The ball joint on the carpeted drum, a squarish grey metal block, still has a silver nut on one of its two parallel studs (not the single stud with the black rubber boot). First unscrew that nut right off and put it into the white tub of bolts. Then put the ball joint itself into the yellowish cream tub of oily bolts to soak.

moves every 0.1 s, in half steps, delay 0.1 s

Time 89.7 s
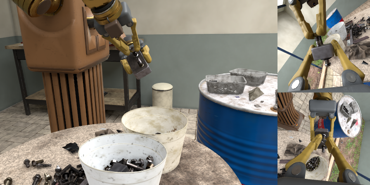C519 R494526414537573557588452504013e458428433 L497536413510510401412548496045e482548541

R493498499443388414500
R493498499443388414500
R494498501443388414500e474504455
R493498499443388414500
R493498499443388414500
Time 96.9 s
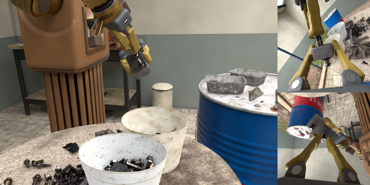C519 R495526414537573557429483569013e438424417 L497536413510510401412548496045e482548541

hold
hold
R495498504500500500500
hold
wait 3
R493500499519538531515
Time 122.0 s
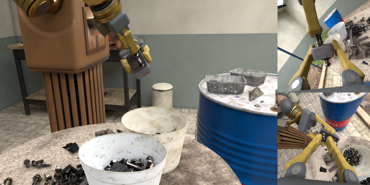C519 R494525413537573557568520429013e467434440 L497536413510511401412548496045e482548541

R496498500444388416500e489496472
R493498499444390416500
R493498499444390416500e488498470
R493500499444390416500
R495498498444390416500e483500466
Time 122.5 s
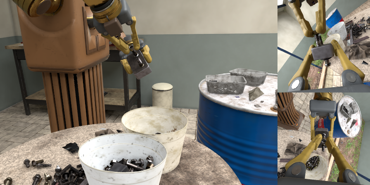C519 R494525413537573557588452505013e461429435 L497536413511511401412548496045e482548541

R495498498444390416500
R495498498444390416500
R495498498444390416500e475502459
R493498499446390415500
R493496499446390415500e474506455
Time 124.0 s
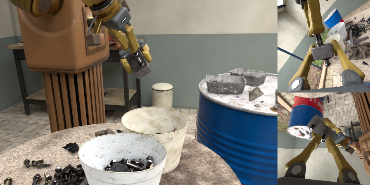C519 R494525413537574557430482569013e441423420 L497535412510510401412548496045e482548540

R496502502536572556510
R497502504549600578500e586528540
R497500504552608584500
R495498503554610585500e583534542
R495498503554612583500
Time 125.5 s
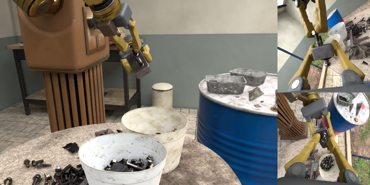C519 R494525413536574557581504442023e468434440 L498536413510510401412548496045e482548541

R494498501554612585500
R494498501554612585500e537542511
R496498500554612585500
R496500502554610585500
R496500502554610583500e530540508
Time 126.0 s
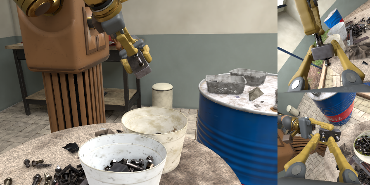C519 R494525413537574557497562421023e472439444 L497536413511510401412548496045e482548541

R495500503554610583500
R494498501554612583500e528540507
R496498502552606579486
R496498500537576558500
hold
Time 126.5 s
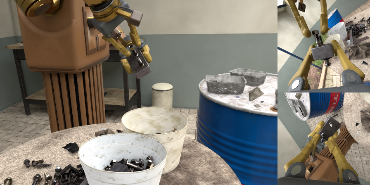C519 R494525413537574557417554484015e476443446 L497536413510510401412548496045e482548541

hold
R494498501501502502500
R494498501500500500495
R494498501500500500504
hold
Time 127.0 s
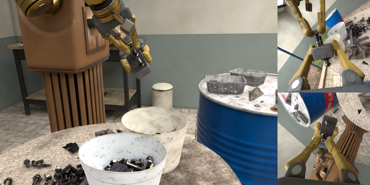C519 R494525413537574557412547496013e476443446 L497536413510510401412548496045e482548541

hold
hold
hold
R496498500482464473500e507514492
R496498500464428444500
R494498501450400424500e497502486
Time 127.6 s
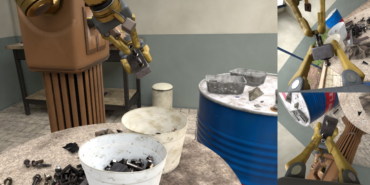C519 R494525413537574557421557478013e475443446 L497536413511510401412548496045e482548541

R494498501446392417500
R494498501444390416500e496500482
R494498501444388416500
R494498501444388416500
R494500501446390415500e493498477
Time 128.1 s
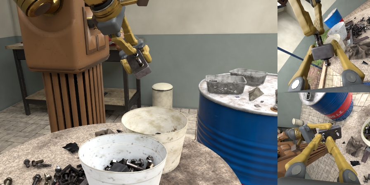C519 R494525413537574557515555418013e471438443 L497536413510510401412548496045e482548541

R493500499446390415500
R493500499446390415500
R493498499444390416500e490498476
R493498499444390416500
R493498499444390416500
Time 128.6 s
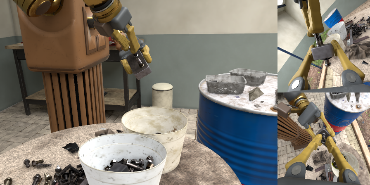C519 R494525413537573557585499447013e466434439 L497536413511511401412548496045e482548541

R495498498444390416500e486496471
R495498498444390416500
R495500498444390416500e485498469
R496498500444390416500
R495498498444390416500e481500465
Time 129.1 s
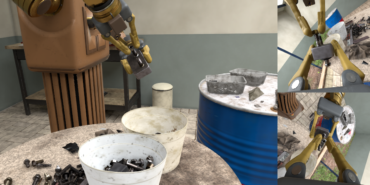C519 R494525413537573557573439531013e459429434 L498536413511511401412548496045e482548541

R495498498443390414500
R493498499443390414500e478502459
R495498498444390416500
R495496498444390416500
R494496496444390416500e469506450
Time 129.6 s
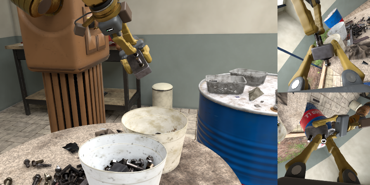C519 R494525413537574557483445582013e449425426 L498536413511510401412548496045e482548541

R492494497447394419500
R492494497463424442500
hold
R495496498493488490500
hold
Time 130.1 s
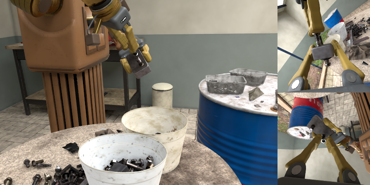C519 R494525413537574557430481569013e441423420 L497535412511510401412548496045e482548540

hold
hold
R496500500518536527514
R496502502536572556510e572526530
R497502504549602578500
R498500505554608583500
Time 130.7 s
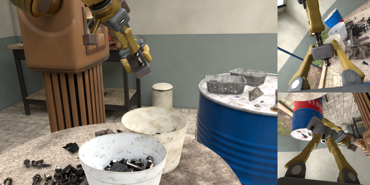C519 R494525412537573557453462579023e447424424 L497536413511510401412548496045e482548541

R497498504554610583500e582536540
R494498501554610583500
R496498502554610585500
R497498504554610585500e565542529
R496498502554610585500
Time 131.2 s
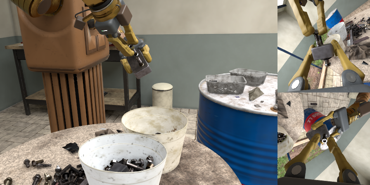C519 R494525413537574557549433556023e457428433 L498536413511510401412548496045e482548541

R494500501554610585500e559544525
R496498500554612583500
R496498502554612583500e552544519
R496498502554610583500
R496498502556610584500e547546515
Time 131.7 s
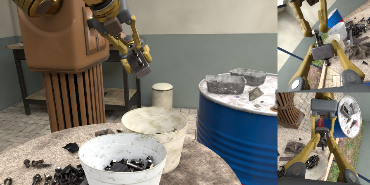C519 R494525413537574556593475472023e465433439 L497536413511510401412548496045e482548541

R496498500556610584500
R496500500554612585500
R495498503554610585500e537542513
R495498503554610583500
R495498503554610583500
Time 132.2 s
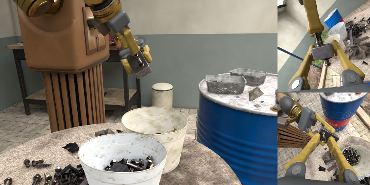C519 R494525413536574557537545418023e471438443 L497536413511510401412548496045e482548541

R496500500554612583500e531540509
R496500500554612585500
R496498500554610585500
R496498502554610585500e528538507
R496498502552604579486
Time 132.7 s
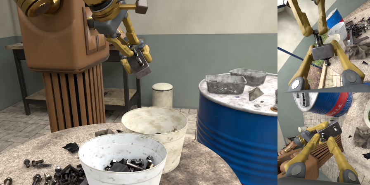C519 R494525413536574557441565453023e475442445 L498536413511510401412548496045e482548541

R495498503536576556500
R495498503519540531500
R494498501507514510500
hold
hold
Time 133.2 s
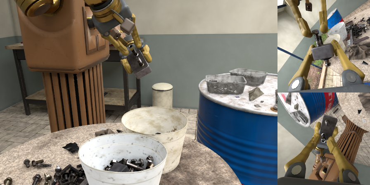C519 R494525413537574557412547496014e476443446 L497536413510510401412548496045e482548541

hold
hold
R496498500499500498495
R496498500500500500504
hold
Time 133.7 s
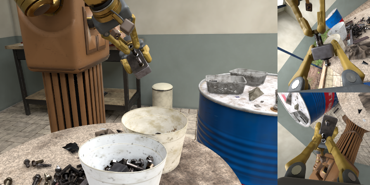C519 R494525413537573557412547496013e476443446 L497536413510510401412548496045e482548541

hold
hold
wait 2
R494498501480464472500e508516494
R494498501462428445500
R494498501449400422500
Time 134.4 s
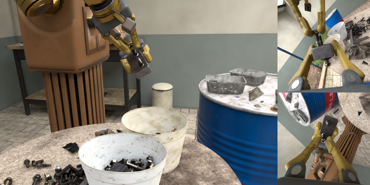C519 R494525413537574557421557478013e475443446 L497536413510510401412548496045e482548541

R494498501446392417500e496498482
R494498501446390417500
R494498501444390416500e497500484
R494500501444390416500
R494498501444390416500
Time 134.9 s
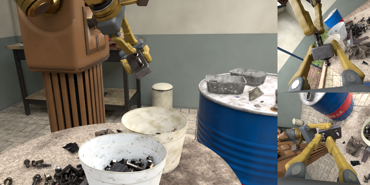C519 R494525413537574557505559420013e472438444 L497536413510510401412548496045e482548541

R493498499444388416500e491498478
R495498498444388416500
R493500499444388416500e492500475
R496498500446390415500
R493498499446390415500e489498472
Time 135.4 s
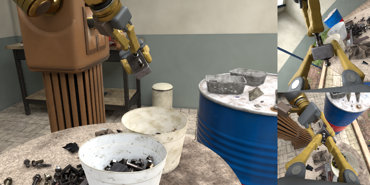C519 R494525413537574557585498447013e467434440 L497536413511511401412548496045e482548541

R493498499444390416500
R493498499444390416500
R495498498444390416500e484498468
R495498498444390416500
R495500498444390416500
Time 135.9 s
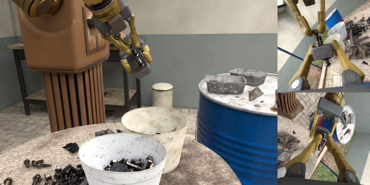C519 R494525413537573557573439531013e460429434 L497536413511511401412548496045e482548541

R495498498444390416500e479500461
R493498499444390416500
R493496499444390416500
R493496499444390416500e472502456
R492496497446390415500
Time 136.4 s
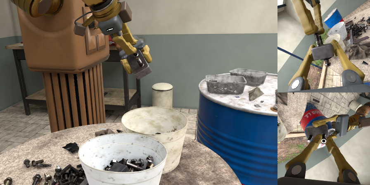C519 R494525413537574557473450582013e449425427 L497536413511510401412548496045e482548541

R494496496447396419500e473510453
R494496496463424442500
R494496496478460468500
hold
hold
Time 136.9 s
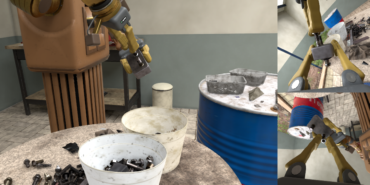C519 R494524413537574557430482569013e442424421 L497535412511510401412548496045e482548540

hold
hold
R494498501518536529515
R496500502536572556510
R497500504549600578500e585530539
R497500504554610583500
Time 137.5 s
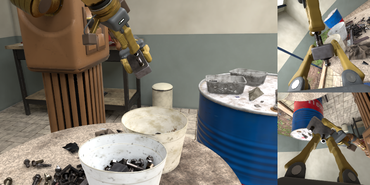C519 R494525412537574557452462579023e447424425 L498536413511510401412548496045e482548541

R496500502554610585500e584538540
R495500503554610585500
R496500502554610585500
R496498502554610585500e565542529
R496498502554610583500
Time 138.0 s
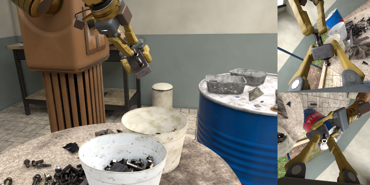C519 R494525413536574557549433556023e458428433 L498536413511510401412548496045e482548541

R496498500554610583500
R496498502554612583500e553544521
R495498503554612585500
R495498503554610585500e549546519
R496498502556610584500
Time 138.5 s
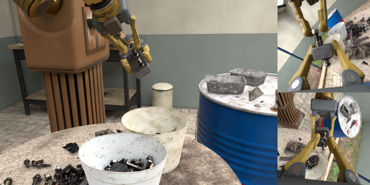C519 R494525413537574556593476472023e466433439 L497536413511510401412548496045e482548541

R496498500555610582500e542544513
R496498500554612583500
R494500501554610585500
R496498502554610585500e534540510
R496500500554610585500
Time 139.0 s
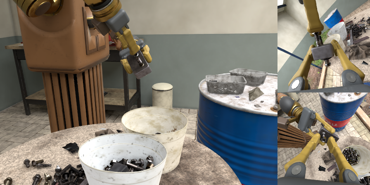C519 R494525413537574557537545418023e471438443 L498536413511510401412548496045e482548541

R496498500554610585500e534542510
R496498502554612583500
R495498503554612583500
R495498503554612583500e526538507
R494498501552604579486
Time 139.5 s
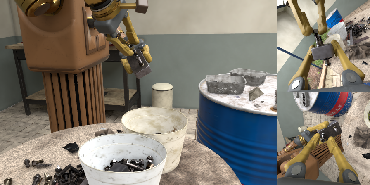C519 R494525413537574556441566453023e475442446 L497536413510510401412548496045e482548541

R496498500539574557500
R496500502519540531500
hold
hold
R494498501500500500495
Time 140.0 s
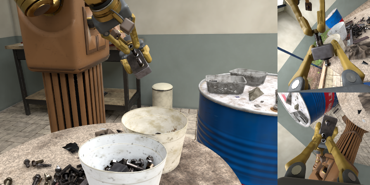C519 R494525413537574556412547496013e476444447 L497536413510510401412548496045e482548541

R496498500500500500504
hold
hold
hold
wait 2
R494500501482464473500e507514492
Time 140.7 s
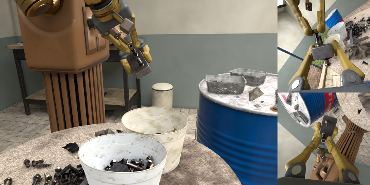C519 R494525413537574557412547496013e476444447 L497536413510510401412548496045e482548541

R494498501464428444500
R494498501450398424500e497502486
R494498501446392417500
R494500501444390416500e497500484
R494500501446390415500
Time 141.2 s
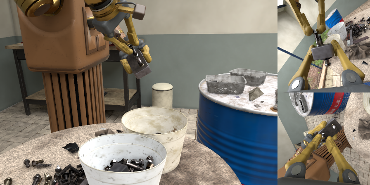C519 R494525413537574557456568441013e473440445 L497536413511510401412548496045e482548541

R494500501444390416500e496498482
R494498501444390416500
R494498501444390416500e493498481
R494500501444390416500
R493500499444388416500e493500477
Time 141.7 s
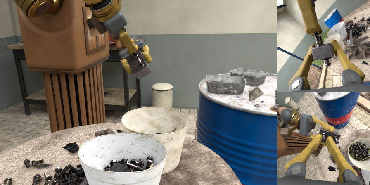C519 R494525413537573557552534422013e469436442 L497536413510510401412548496045e482548541

R495500498444388416500
R495500498444390416500
R496500500444390416500e486496471
R493498499444390416500
R493498499444390416500e488500470
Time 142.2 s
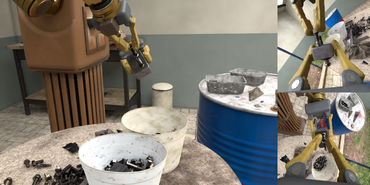C519 R494525413537573557592464487013e463431437 L498536413511511401412548496045e482548541

R495498498444390416500
R495500498444390416500
R496500500444390416500e479500461
R496500500444390416500
R493498499444390416500e478502459
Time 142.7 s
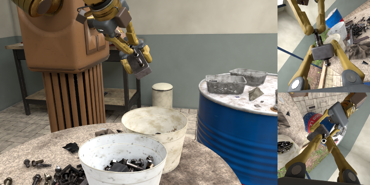C519 R494525413537573557533432566013e455426431 L498536413511511401412548496045e482548541

R493496499444390416500
R492496497444390416500e471506454
R492496497448396421500
R494496496463424442500
R495496498
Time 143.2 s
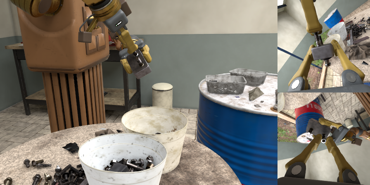C519 R494524412536574557435476572013e443424422 L497536412511510401412548496045e482548540

hold
hold
hold
hold
R496500500518536527514e553522514
